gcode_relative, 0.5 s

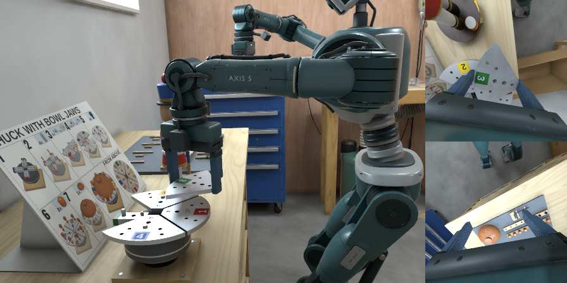R 402 -108 283, 0 0 -100, 0 100 0, 110. L 312 552 142, -1 -1 -100, -98 18 0, 88. Base. Camera 22 1150 403, 37 -89 -26, -93 -37 -6

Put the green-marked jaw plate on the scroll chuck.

T2 G91 G1 X85.3 Y57.8 Z0.1 A-0.3 B0.2 C18.5 S78.4
